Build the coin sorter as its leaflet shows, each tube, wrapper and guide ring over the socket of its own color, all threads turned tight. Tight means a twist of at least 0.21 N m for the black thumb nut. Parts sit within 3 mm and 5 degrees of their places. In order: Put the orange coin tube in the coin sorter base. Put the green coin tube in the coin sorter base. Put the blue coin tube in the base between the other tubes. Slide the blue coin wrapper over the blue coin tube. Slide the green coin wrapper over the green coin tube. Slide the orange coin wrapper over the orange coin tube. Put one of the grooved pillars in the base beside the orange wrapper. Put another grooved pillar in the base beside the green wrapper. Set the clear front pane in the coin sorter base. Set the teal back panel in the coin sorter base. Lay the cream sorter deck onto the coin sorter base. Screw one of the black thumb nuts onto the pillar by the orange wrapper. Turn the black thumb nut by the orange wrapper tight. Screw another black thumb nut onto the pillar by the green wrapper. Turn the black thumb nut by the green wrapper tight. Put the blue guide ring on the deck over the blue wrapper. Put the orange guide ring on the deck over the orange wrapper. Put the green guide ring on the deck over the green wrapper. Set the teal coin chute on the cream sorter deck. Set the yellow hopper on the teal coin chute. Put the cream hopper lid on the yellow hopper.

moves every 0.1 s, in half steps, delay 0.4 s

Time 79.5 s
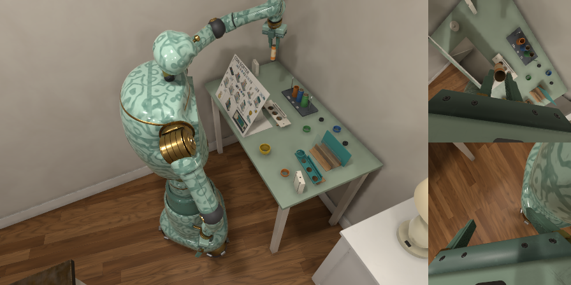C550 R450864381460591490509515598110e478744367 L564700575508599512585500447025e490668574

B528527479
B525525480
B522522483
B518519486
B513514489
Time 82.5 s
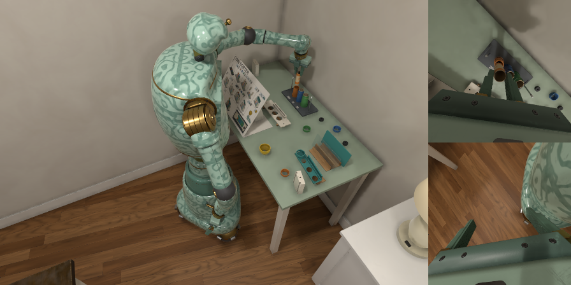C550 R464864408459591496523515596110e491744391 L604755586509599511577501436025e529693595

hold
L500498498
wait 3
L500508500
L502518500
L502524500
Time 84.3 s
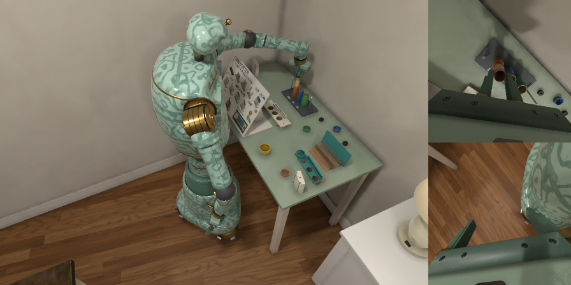C550 R464864408459591496523515596110e491744391 L605762585509599511577500436025e530697593

L498552500502500498500
L500560500
L500554502
L498536500
L498520500
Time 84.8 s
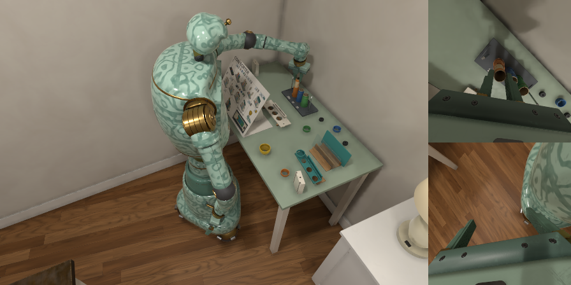C550 R464864408459591496523515596110e491744391 L604766585509599512577501436025e530698592

hold
hold
hold
L500500500500500500509
hold
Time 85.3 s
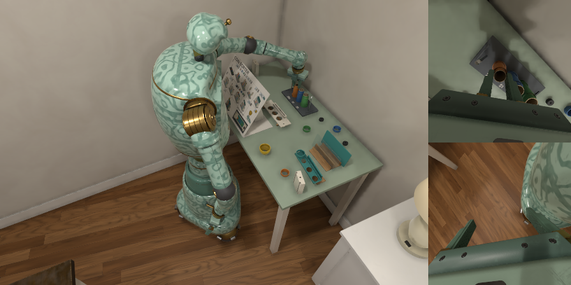C550 R464864408459591496523515596110e491744391 L604777586510599512577500436025e530703589

hold
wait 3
L498484498
L492468497
L474462506500504500500
L453464521500508502500
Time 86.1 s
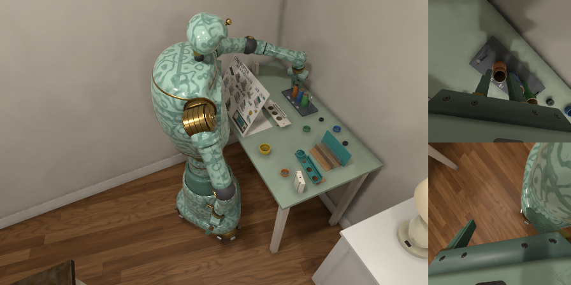C550 R464864408459591496523515596110e491744391 L604777586510599512577500436034e530703589

L435470542498516506500
L426472557497524508500
L425476567495528508500
L427480571495528508540
L429486577495528508540
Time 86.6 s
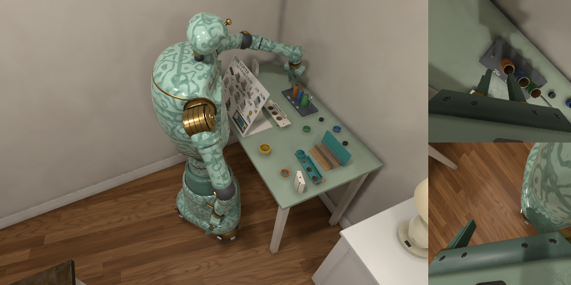C550 R464864408459591496523515596110e491744391 L597769588509599512574501432034e525700596

L433488580495528508540
L435490580497528508522
L438494582497528508500
L440498584496528506500
L440502586496526506500
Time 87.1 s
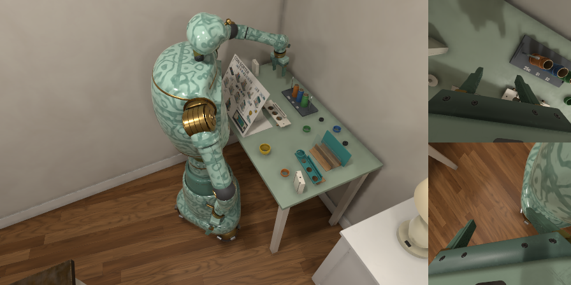C550 R464864408459591496523515596110e491744391 L577763608505600506553502416079e507692611

L442506586498520504500
L446510587498512502500
L450516589500506502500
L452522585
L461528570
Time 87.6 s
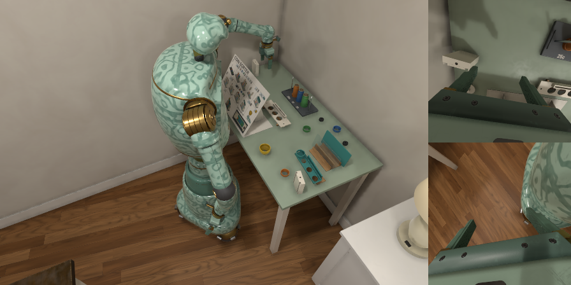C550 R464864408459591496523515596110e491744391 L561763630500600501530501405092e494685617

L473528550
L486518527
hold
hold
hold
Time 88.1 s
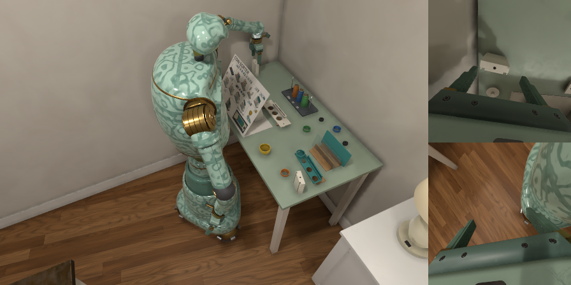C550 R464864408459591496523515596110e491744391 L548769652500600500526500404092e491685617

L504520498500502500500
L508540497
L506548498500502502500
L502544500
L498526500500500500500
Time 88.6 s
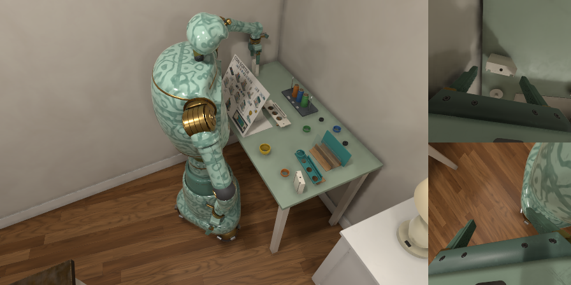C550 R464864408459591496523515596110e491744391 L547771654500600500526500404092e492687617

hold
hold
L500498498500500500489
hold
hold
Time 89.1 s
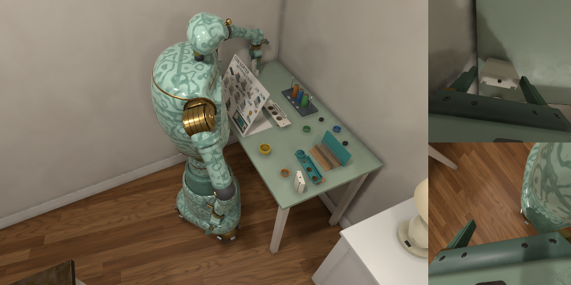C550 R464864408459591496523515596110e491744391 L548781654499600500525500403092e498695613

hold
L500500500500500500480
hold
hold
hold
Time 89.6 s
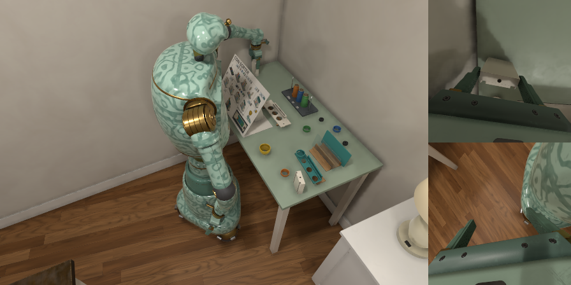C550 R464864408459591496523515596110e491744391 L548781654499600500525500403081e498695614

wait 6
L500496500
L502486498500498500500
L513470489500486500500
L524456474500470500500
L539448456500458500500e497466508
L552444445500450498500
L556446438500448500500
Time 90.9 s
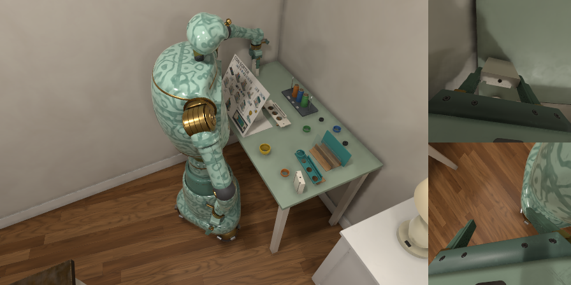C550 R464864408459591496523515596110e491744391 L549780653499600500526500403072e497694614

L556448438498446500500
L558448440498446498500
L558446440500446500500
L558448438500446500500
L558450438500446500500
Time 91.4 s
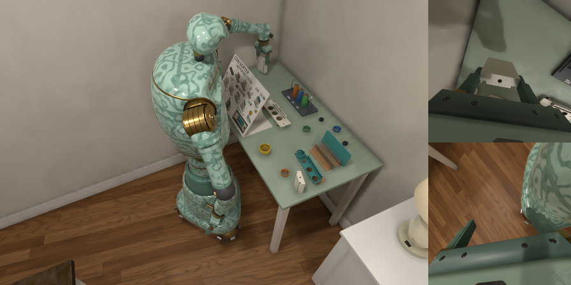C550 R464864408459591496523515596110e491744391 L560766641499600500561501421072e498687615

L558450438498446500500
L560454438498448498500
L561462434500448498500
L561470430500446500500
L563482428500446500500
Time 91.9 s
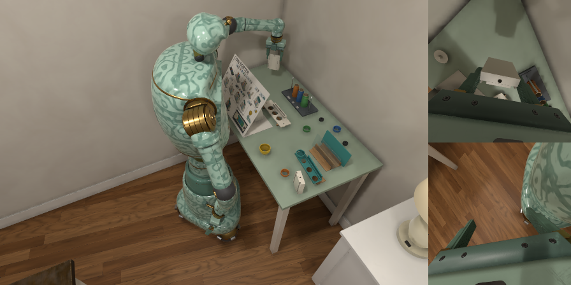C550 R464864408459591496523515596110e491744391 L576752625499600501592501461072e506686612

L561494428500448500500
L548504441500458498500
L533510458500470498500
L515508479500484498500
L504502494500494500500
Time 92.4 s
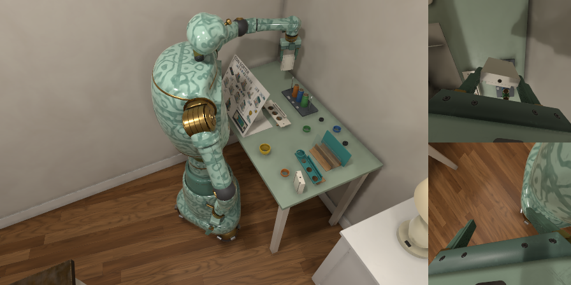C550 R464864408459591496523515596110e491744391 L593743606499600500599501510072e522685604

L498500500
hold
L498502500
L498514500
L496528500
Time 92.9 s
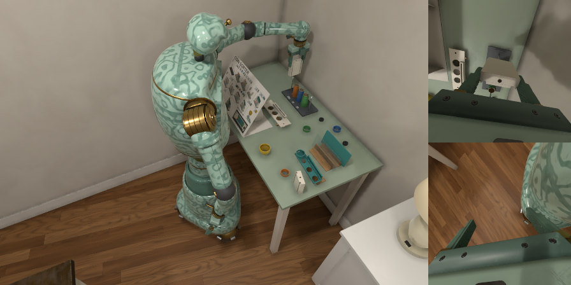C550 R464864408459591496523515596110e491744391 L601745597499600500594501534072e529686597

L498524500
L498516500
L498510500
L498510500
L500510498
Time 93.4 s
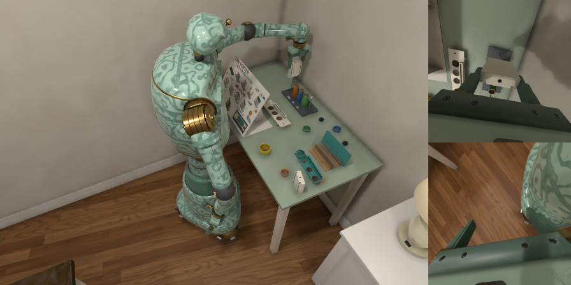C550 R464864408459591496523515596110e491744391 L601748597499600500594501534072e529688597

L500510498
L500510500
L498510500
hold
L500500500
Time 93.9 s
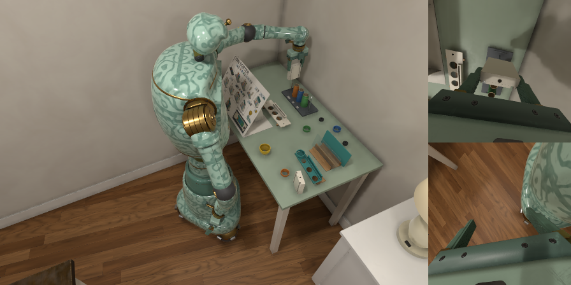C550 R464864408459591496523515596110e491744391 L600752597499600500594501534072e529689596

hold
hold
hold
hold
L498496500
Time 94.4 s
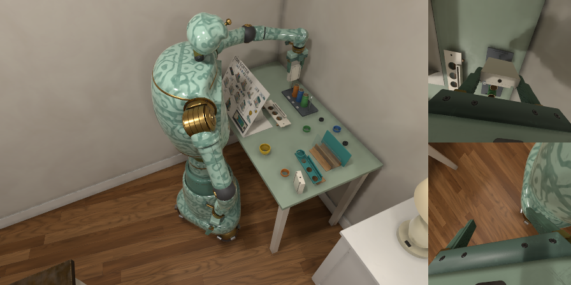C550 R464864408459591496523515596110e491744391 L600755597499600500594501534072e529690596

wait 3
L500518500
L498538500
L498550500
L498552500
L500554500
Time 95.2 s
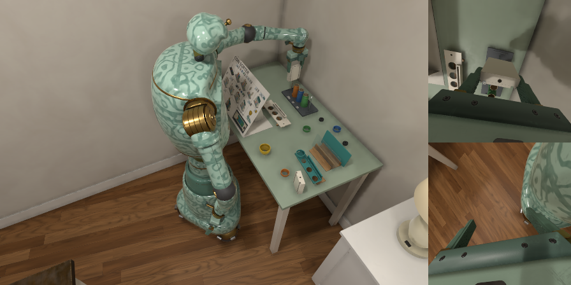C550 R464864408459591496523515596110e491744391 L600754597499600500594501534072e529690596

L498554500
L498548498
L498540500
L498528500
L498516500
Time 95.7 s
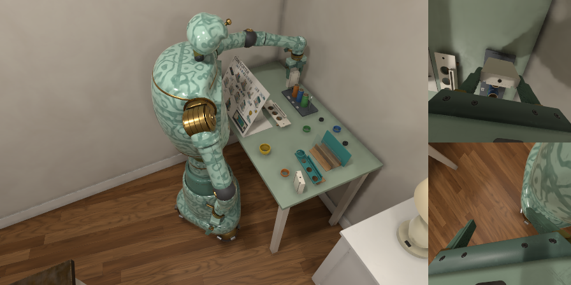C550 R464864408459591496523515596110e491744391 L600768597499600500594501534072e531696592

hold
hold
L498500500500500500511
hold
hold
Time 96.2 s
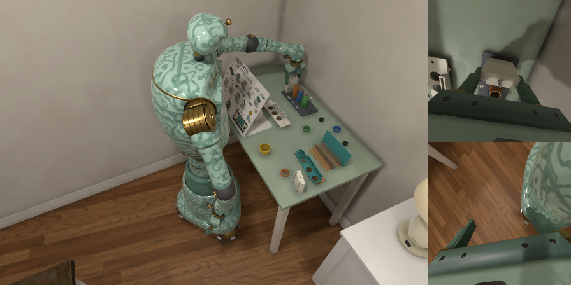C550 R464864408459591496523515596110e491744391 L600777597499600500594501534072e532701588

hold
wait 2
L500470500
L500442496500502500500e490468527
L495444482498510500500
L489462461498518500500
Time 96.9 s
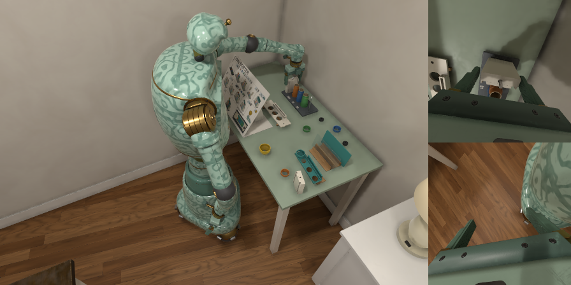C550 R464864408459591496523515596110e491744391 L600778597499600500594501534083e532701588

L482470441500526500500
L477472426500532500510
L471474418500536500500
L467474418498536502500
L467476418498536502500
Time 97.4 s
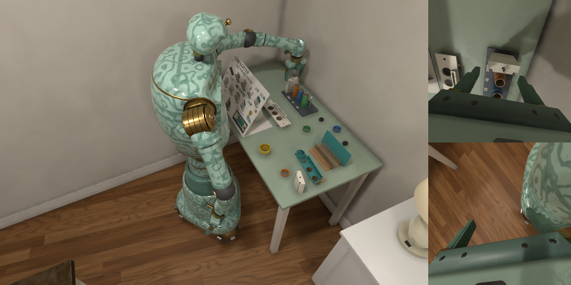C550 R464864408459591496523515596110e491744391 L599767592500600500596501527083e529695594

L467476418500536502500
L467474418500536500500
L467472422498536500500
L470476434498530502500
L477480448500522502500
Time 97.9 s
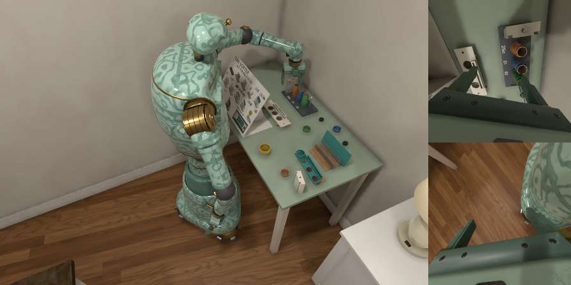C550 R464864408459591496523515596110e491744391 L591760571500600500600500495093e526693598

L488488471500512500500
hold
hold
hold
hold
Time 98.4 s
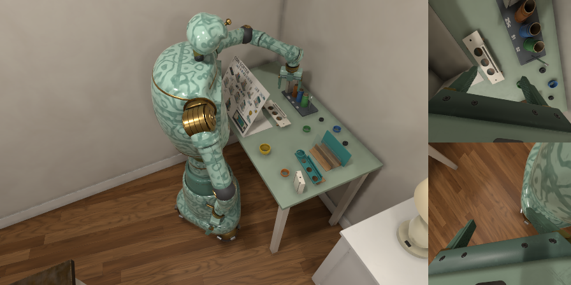C550 R464864408459591496523515596110e491744391 L583754552500600500594501466093e528692597

hold
B501496495
B505486481
B509473463
B511464450
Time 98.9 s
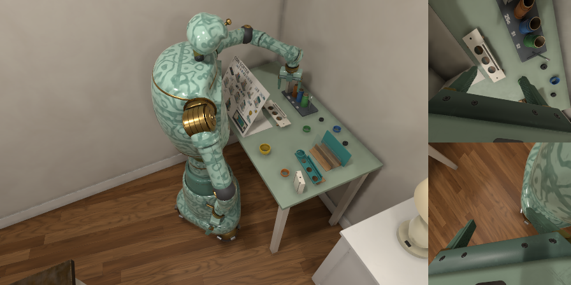C550 R464864408459591496523515596110e491744391 L583753551500600500594500465093e528692597

B511461447
B510466454
B507477468
B504489485
L499500506498502500500 B505490486
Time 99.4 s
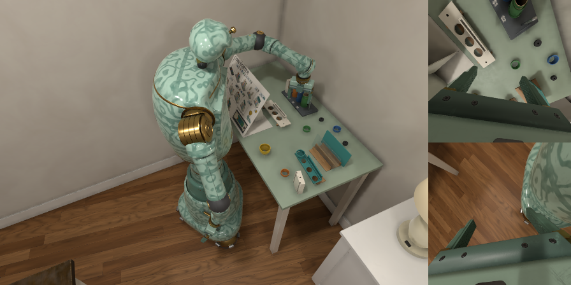C550 R459864395459591501534515593110e484744379 L594753523500600500589500454093e542692579

B511481471
B516470455
B519464447
B518466450
B514474462
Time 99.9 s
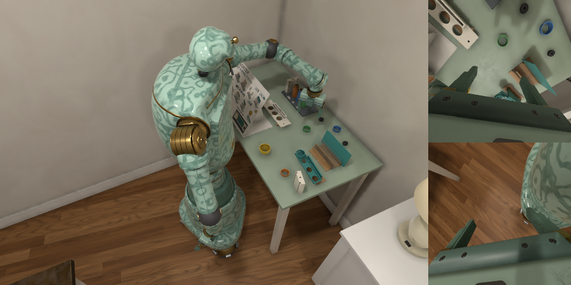C550 R453864386459591505544515589110e476744364 L601753500500600499583500444093e556692557

B507487480
hold
hold
hold
hold
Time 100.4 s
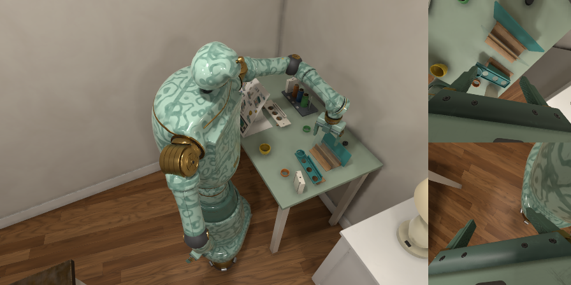C550 R445864370461591512558515580110e464744346 L610753456499600500572501431093e575692522

hold
hold
hold
hold
hold
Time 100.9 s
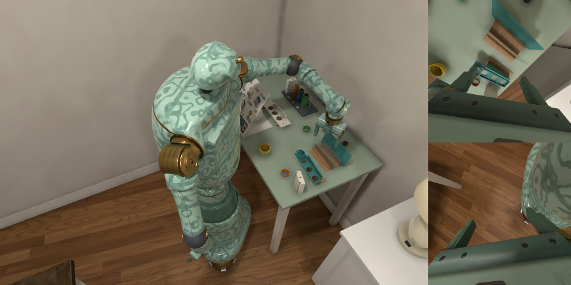C550 R444864370461591512558515580110e463744345 L610753457499600500572500431093e576692520

L482504483500510500500
L465512465500520500500
L452520451500528500500
L445524443500532500500
L442526442500534500500
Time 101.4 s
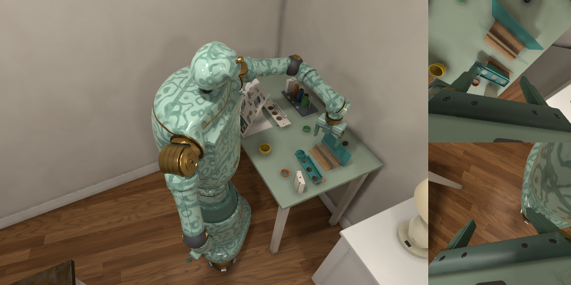C550 R444864370461591512558515580110e463744345 L609753456500600500572500430093e576692520

L442528442500536500500
L441530440500536500500
L441532440500534500500
L443530439500534500500
L446528442498534501500
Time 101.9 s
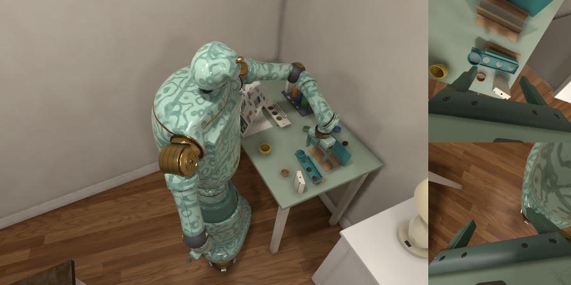C550 R444864370461591512558515580110e463744345 L595759442500600500548500412093e578696512

L457526453498528501500
L470522468500520500500
L484512484500510500500
hold
hold
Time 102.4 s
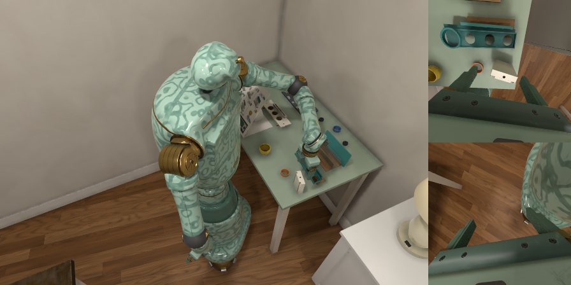C550 R444864370461591512558515580110e463744345 L580768426499600500517500402093e578704498

L500500500
L499504498
L499520498500504500500
L499540496500506500500
L499548498
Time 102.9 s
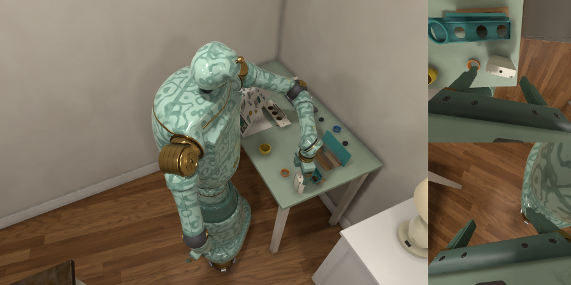C550 R444864370461591512558515580110e463744345 L578770423499600500511501401093e577706494

L499544498
L500526500499500498500
hold
hold
L498500501500500500489
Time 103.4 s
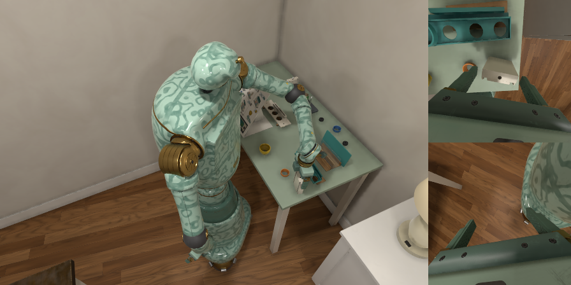C550 R444864370461591512558515580110e463744345 L578779422499600501508501400093e575711492

hold
hold
hold
L500498500500500500480
hold
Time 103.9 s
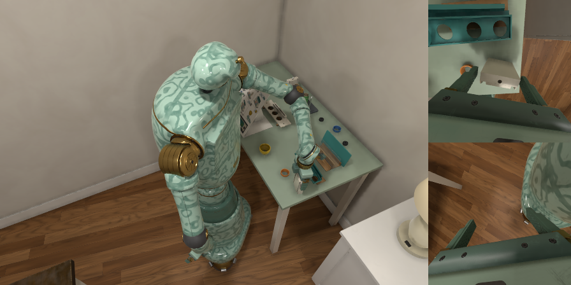C550 R444864370461591512558515580110e463744345 L577781422500600500508501400082e574712492

hold
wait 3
L500494500
L501484502
L501462504
L503438508
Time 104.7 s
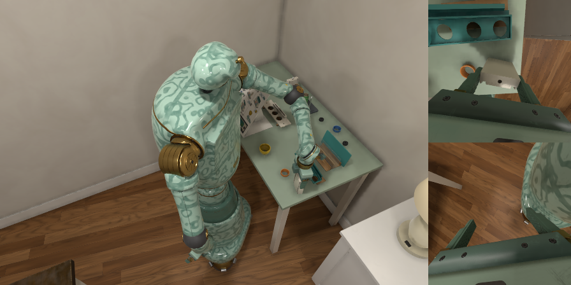C550 R444864370461591512558515580110e463744345 L577781422499600501508501400072e574712492

L505420521
L511412539500502500500
L517418557500514500500e511454557
L523430574501524502500e501460571
L529444585503530501500e493464578
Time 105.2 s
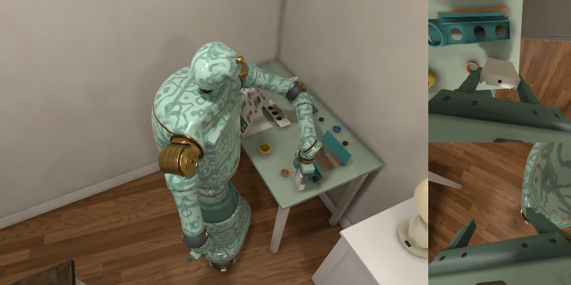C550 R444864370461591512558515580110e463744345 L578771423500600500508500400072e577708494

L533456590502534499500
L534466594500536500500
L535474598501536502500
L536480600502534499500
L536484600502534499500
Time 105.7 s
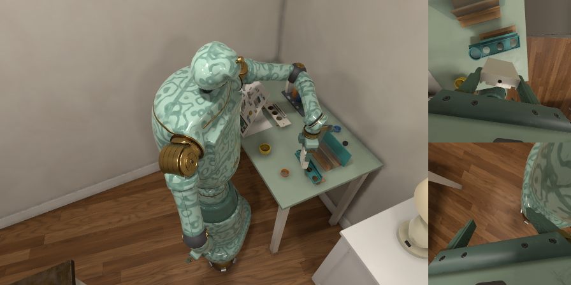C550 R444864370461591512558515580110e463744345 L584752442500600500489500401072e578696511

L534488598502534499500
L534490600500534500500
L534492600500534500500
L532494599502534499500
L532494599501534497500
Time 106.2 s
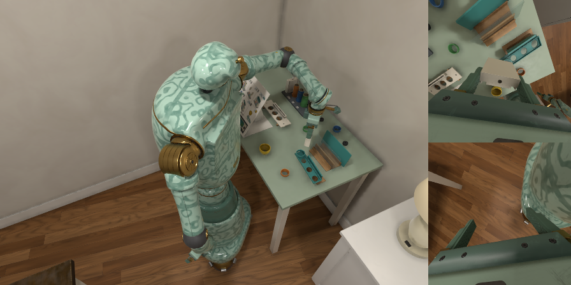C550 R444864370461591512558515580110e463744345 L594746468499600500457500410072e569689534

L532494601501536497500
L530496602502536499500
L529496602500534500500
L530496602500534500500
L528498600502534499500
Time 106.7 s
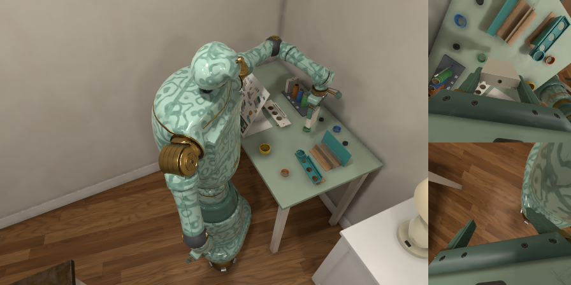C550 R444864370461591512558515580110e463744345 L603744496500600500430500428072e557683549

L526498601501534497500
L526498601501532497500
L524500602502520499500
L525502599
L519506580
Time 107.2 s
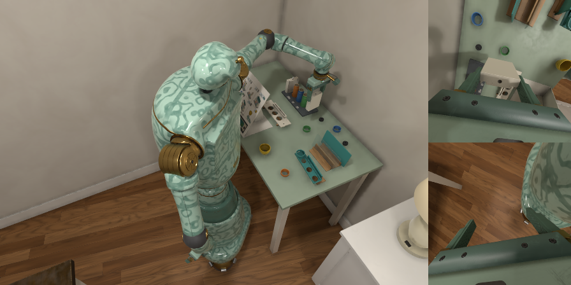C550 R444864370461591512558515580110e463744345 L611744524499600500411499454072e548677555

L513508557
L506506530
hold
hold
hold
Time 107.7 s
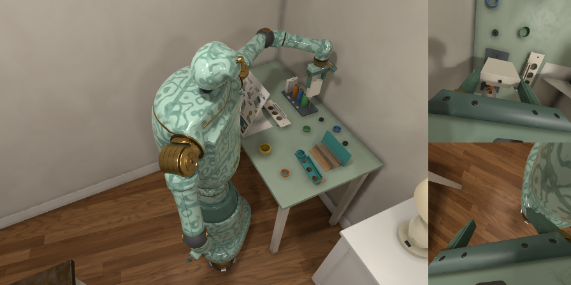C550 R445864370461591512558515580110e463744345 L617745549499600499406499465072e547676557

hold
hold
L501514496
L502528493
L501526496
L499516498
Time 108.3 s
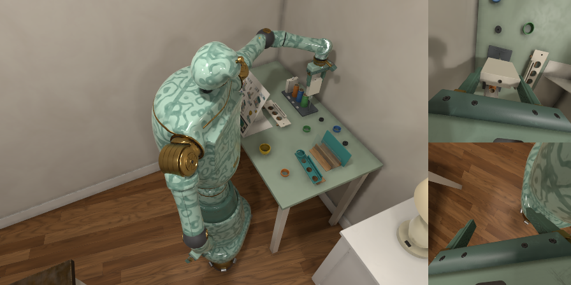C550 R444864370461591512558515580110e463744345 L617745551499600500406499465072e547677556

L498510501
L500508500
L500510500
L500512500
L498510501
